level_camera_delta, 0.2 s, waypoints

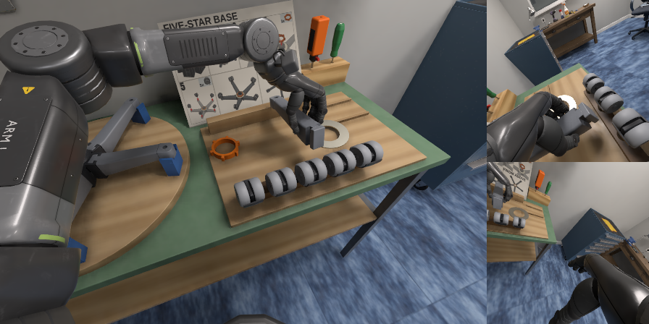R 425 174 10, 0 100 0, 37 0 93, 96, tips 15 -12 123, 21 106 124, 4 106 125, -13 107 122, -28 104 102. L 128 328 399, 7 97 -22, -95 -1 -32, 33, tips 16 -22 124, 20 -71 125, 4 -70 125, -13 -69 121, -27 -67 109. Base. Head 22 39. Camera 428, -5 75 66, 100 7 0

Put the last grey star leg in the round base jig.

R500500500500500500500 L465460499501496501485t500472491i500515496m500509497r500504499l500501500 B500500500
